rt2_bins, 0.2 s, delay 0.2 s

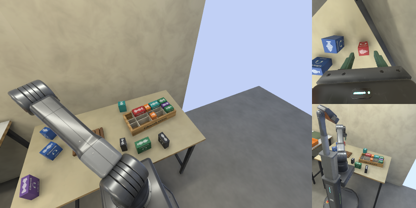R 726 327 113, 0 0 -100, 86 -51 0, 60. Base. Camera -93 -34 769, 64 -32 -70, -44 -90 0

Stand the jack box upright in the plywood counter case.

0 127 126 111 128 128 132 116 128 128 128
